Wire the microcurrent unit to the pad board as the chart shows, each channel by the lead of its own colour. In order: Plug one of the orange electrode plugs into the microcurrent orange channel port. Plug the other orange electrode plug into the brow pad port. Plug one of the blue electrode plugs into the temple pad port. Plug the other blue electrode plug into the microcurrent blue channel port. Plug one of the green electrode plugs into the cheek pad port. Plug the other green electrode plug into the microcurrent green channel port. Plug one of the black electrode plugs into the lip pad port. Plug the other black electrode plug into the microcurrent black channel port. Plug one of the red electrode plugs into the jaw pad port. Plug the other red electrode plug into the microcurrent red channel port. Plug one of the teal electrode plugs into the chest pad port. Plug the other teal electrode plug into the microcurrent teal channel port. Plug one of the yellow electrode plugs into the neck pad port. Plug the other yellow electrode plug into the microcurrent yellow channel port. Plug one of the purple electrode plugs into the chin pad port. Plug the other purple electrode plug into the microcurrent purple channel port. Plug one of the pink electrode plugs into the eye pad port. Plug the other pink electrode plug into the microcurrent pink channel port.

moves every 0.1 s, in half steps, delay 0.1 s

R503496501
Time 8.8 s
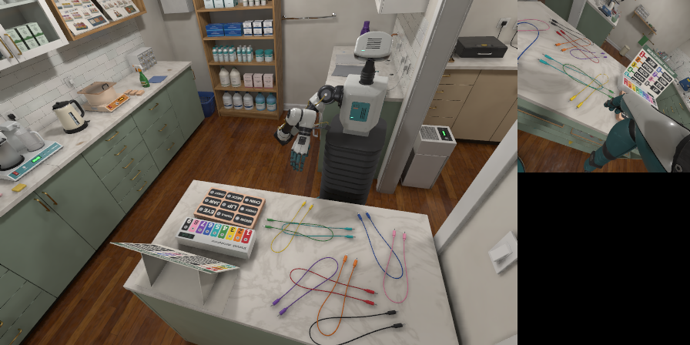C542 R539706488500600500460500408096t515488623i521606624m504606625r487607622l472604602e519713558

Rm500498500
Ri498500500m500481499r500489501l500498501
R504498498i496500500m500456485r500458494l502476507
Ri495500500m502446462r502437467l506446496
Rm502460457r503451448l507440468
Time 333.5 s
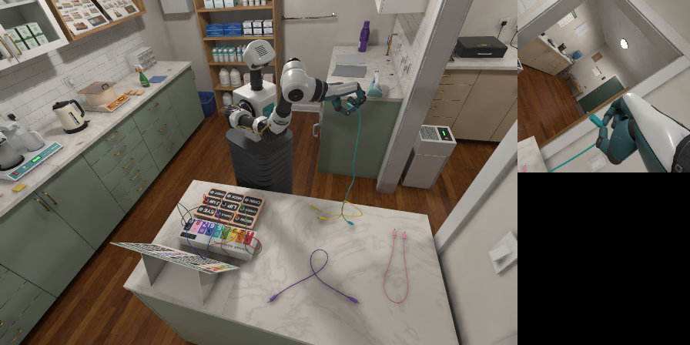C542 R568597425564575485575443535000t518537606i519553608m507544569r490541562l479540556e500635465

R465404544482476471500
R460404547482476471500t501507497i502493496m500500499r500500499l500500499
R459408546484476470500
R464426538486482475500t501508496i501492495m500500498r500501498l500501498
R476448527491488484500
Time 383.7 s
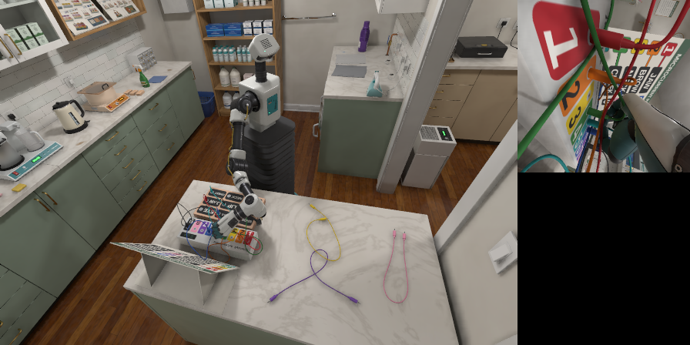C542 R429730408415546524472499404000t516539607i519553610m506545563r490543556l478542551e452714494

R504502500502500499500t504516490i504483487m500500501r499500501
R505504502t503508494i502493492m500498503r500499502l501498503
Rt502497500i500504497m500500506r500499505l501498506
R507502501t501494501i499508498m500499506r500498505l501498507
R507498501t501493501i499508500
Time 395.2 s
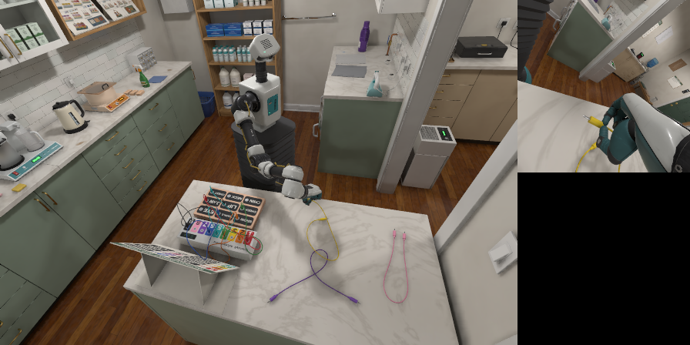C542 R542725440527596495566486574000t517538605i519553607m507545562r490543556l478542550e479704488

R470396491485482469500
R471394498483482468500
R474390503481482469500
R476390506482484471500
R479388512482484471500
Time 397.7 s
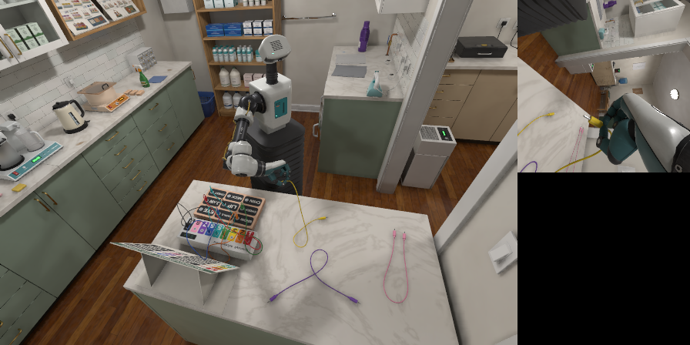C542 R511680423561573468560484578000t517538605i519553607m507545562r490543556l478542550e450691480

B518506465
B509503482
B505503488
B509507479
B517514460
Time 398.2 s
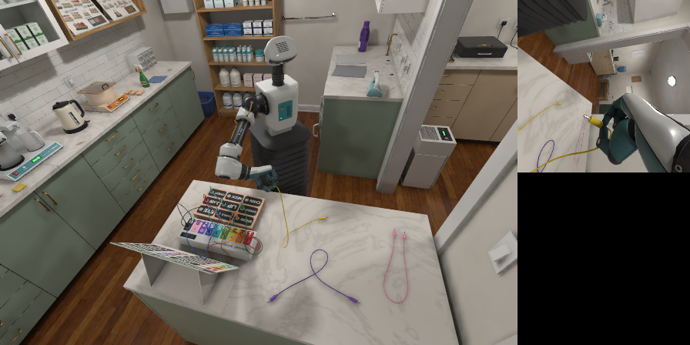C542 R500679420558572462567484572000t517538605i519553607m507545562r490543556l478542550e446691482

B523519445
B528521436
B530522432
B529522433
B525520439
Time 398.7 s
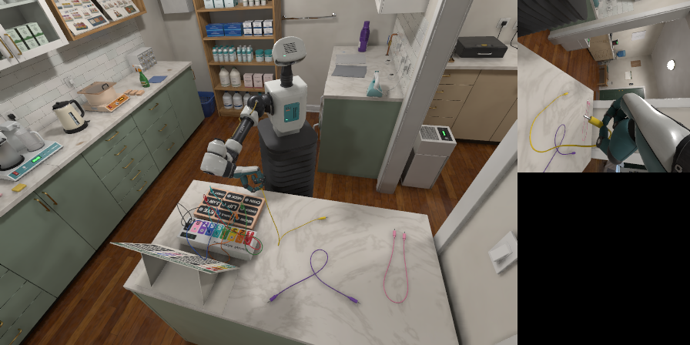C542 R483679417548573451581485556000t517538605i519553607m507545562r490543556l478542550e442691490

B520515451
B514510467
B507505484
B504506488
B506511477
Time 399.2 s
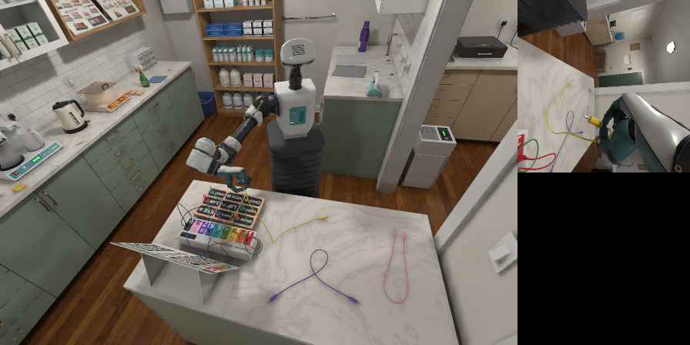C542 R470680418541572445588484545000t517538605i519553607m507545562r490543556l478542550e440691495

B512519458
B516526443
B519531434
B521532431
B521531432
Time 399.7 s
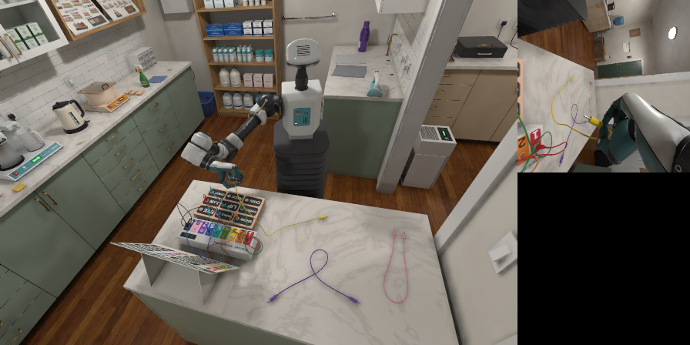C542 R460679425531572438594485529000t517538605i519553607m507545562r490543556l478542550e443691506

B517526441
B513521454
B508513471
B503505487
hold
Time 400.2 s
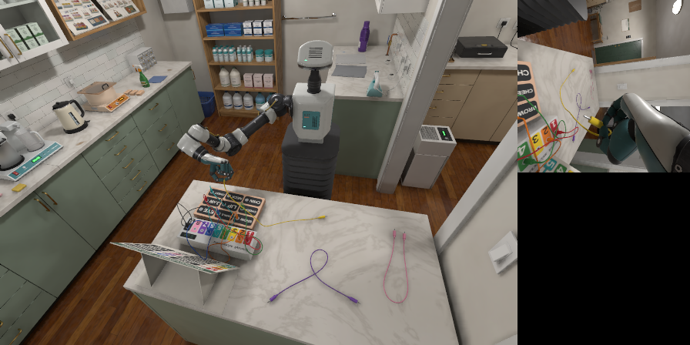C542 R449679433520572434598484513000t517538605i519553607m507545562r490543556l478542550e446691516

hold
hold
hold
hold
hold
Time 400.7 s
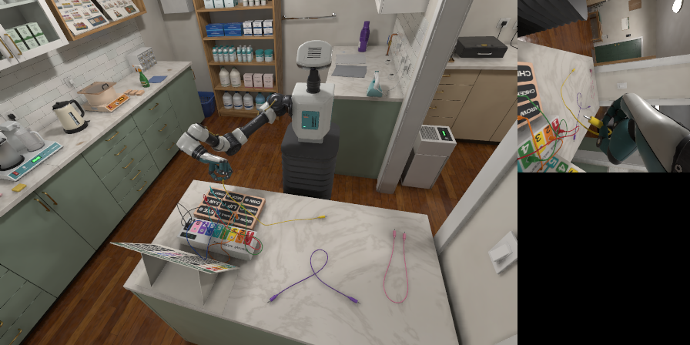C542 R448679433520572434598484513000t517538605i519553607m507545562r490543556l478542550e446691515

hold
hold
hold
hold
R492486507493498504500
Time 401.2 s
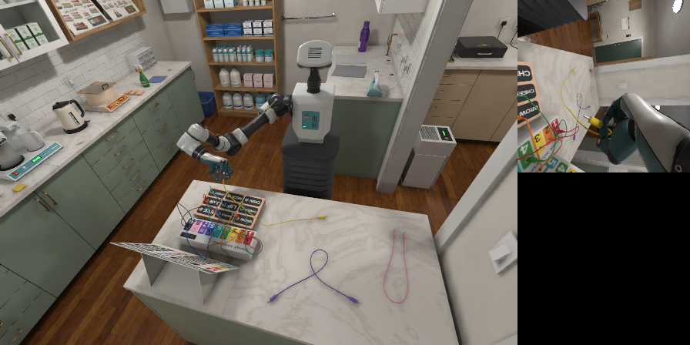C542 R448679433520572434598484513000t517538605i519553607m507545562r490543556l478542550e446691515

R478472514485496506500
R458456528475494512500
R443446538468494516500
R434444550465496519500
R433454557469498522500
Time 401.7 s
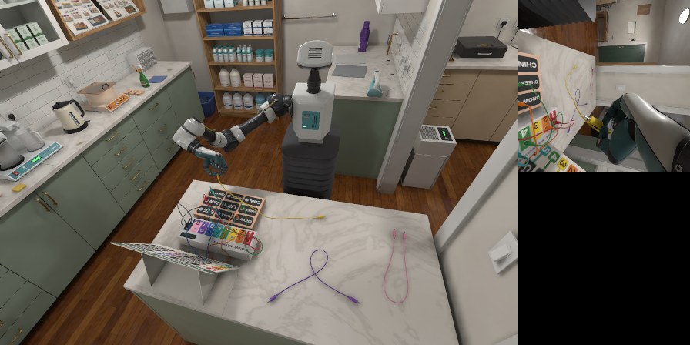C542 R439671438518562423598495519000t517538605i519553607m507545562r490543556l478542550e439685524

R446496559487504521500
R462542555505508518500
R486582542518506513500
R506600531522498506500
R521608525520490503500
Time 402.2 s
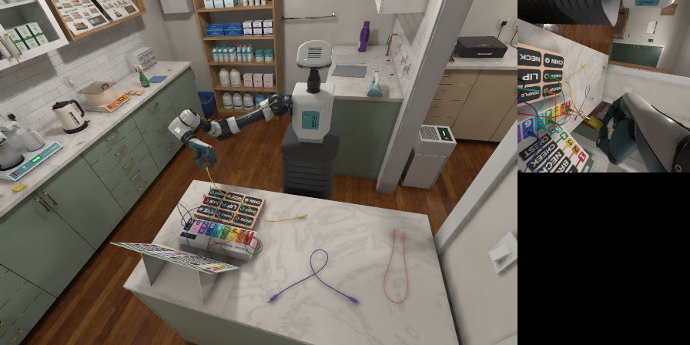C542 R429681450507562422598510517000t517538605i519553607m507545562r490543556l478542550e434684541

R530610525513482499500
R534608529508476498500
R537606534503472494500
R540602540500470491500
R543596540496468489500
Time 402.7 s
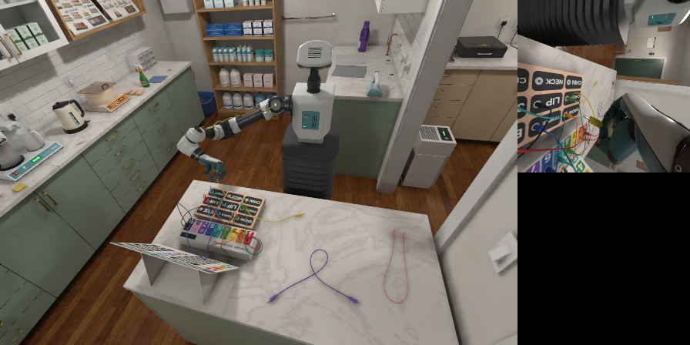C542 R437707458524566429593505536000t517538605i519553607m507545562r490543556l478542550e436690549

R538578536494472489500
R532558528494480489500
R520534519496488493500
R513520511498492496500
R507506505
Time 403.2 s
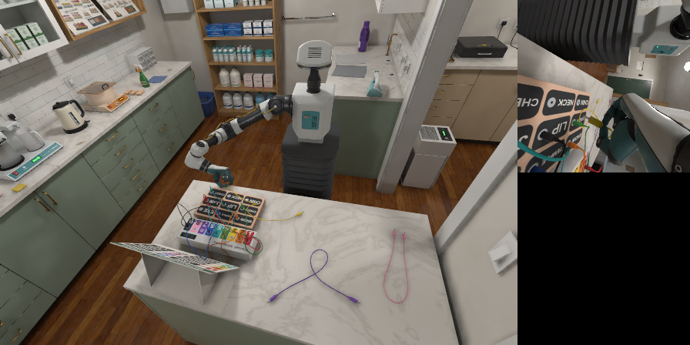C542 R443720464539561431587501549000t517538605i519553607m507545562r490543556l478542550e438695553

hold
hold
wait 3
R504496500
hold
hold
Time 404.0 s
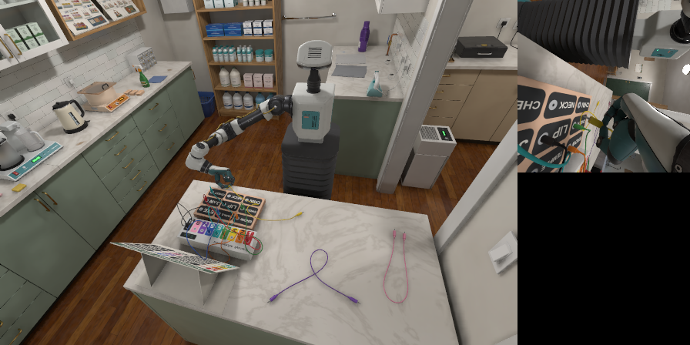C542 R444721464540561432586500550000t517538605i519553607m507545562r490543556l478542550e438695553

hold
R502512504
R504528507
R504548507
R503556505
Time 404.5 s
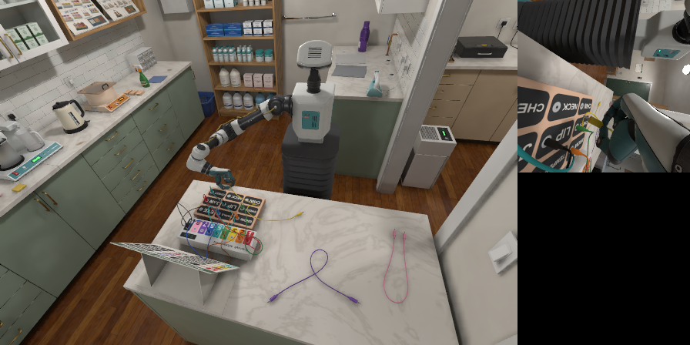C542 R444728465540561432586501550000t517538605i519553607m507545562r490543556l478542550e439697553

R502548504
R504530503
R503510501
hold
hold
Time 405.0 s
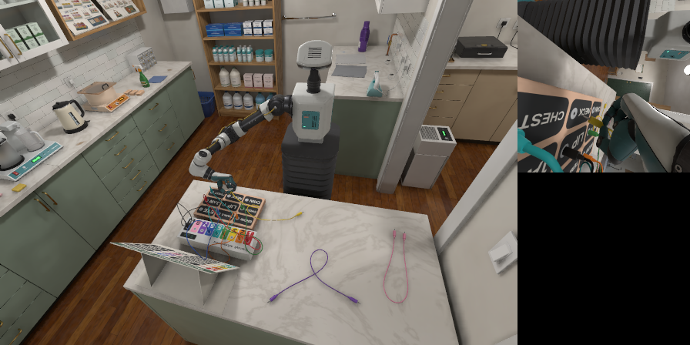C542 R444733465540561432586500550000t517538605i519553607m507545562r490543556l478542550e441701553

hold
R501502502497500499500
R499508503494500497500
R499512503
R501512502496500497500
R504510500
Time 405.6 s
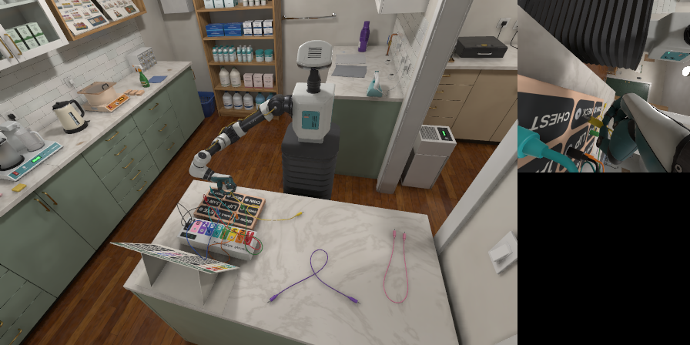C542 R444736465541559430586500550000t517538605i519553607m507545562r490543556l478542550e441701553

R508510498
R510508497
R509508495
R507506496
R504504500
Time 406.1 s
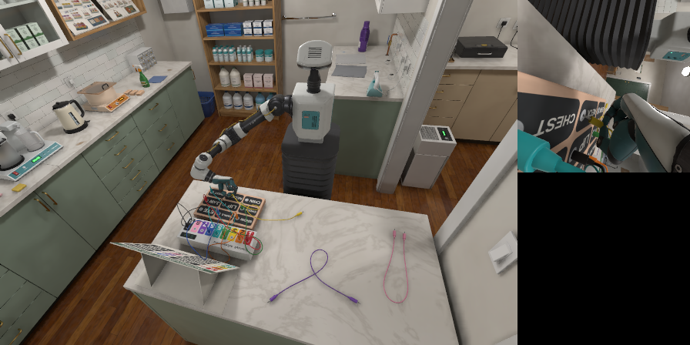C542 R445738464541558430586500550000t517538605i519553607m507545562r490543556l478542550e443704552

hold
hold
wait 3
R503498501
R501500502
R497500504497500499500
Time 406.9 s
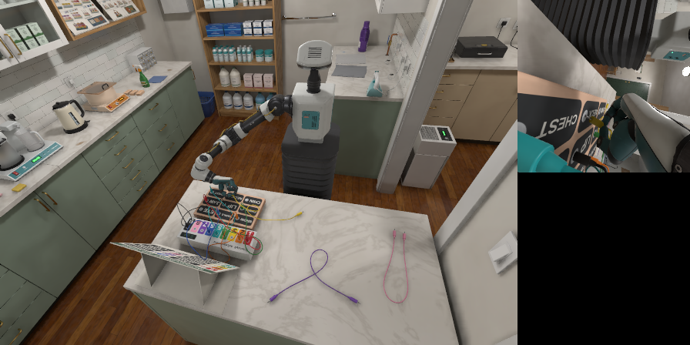C542 R445739464541558430586500550000t517538605i519553607m507545562r490543556l478542550e443704552

R495496507496500497500
R492492514494500497500
R489490517493500495500
R486494519491502496500
R486498519490500494500
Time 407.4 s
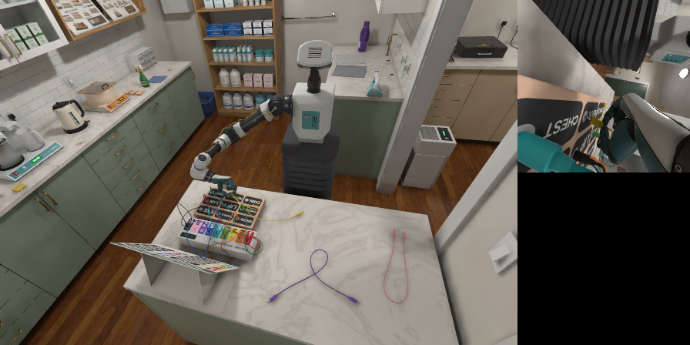C542 R443737467542553427586500550000t516538606i519553608m507545562r490543556l478542550e441701555

R485502522491500496500t503512493i503488492r500501500
R483504523493500495500
R482504521495502496500
R485506518496500497500
hold
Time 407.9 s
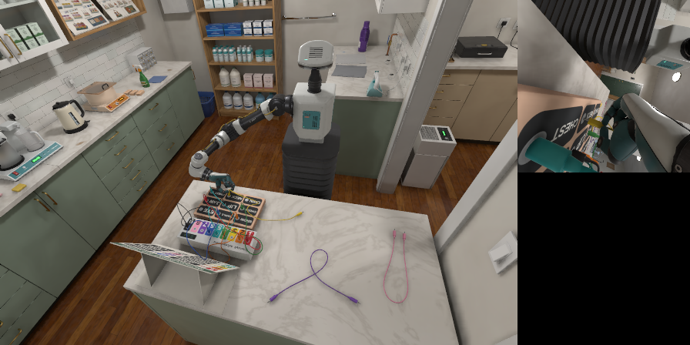C542 R440737470544547423587500550000t516538606i519553608m507545562r490543556l478542550e440698558

R497502504
hold
hold
hold
hold
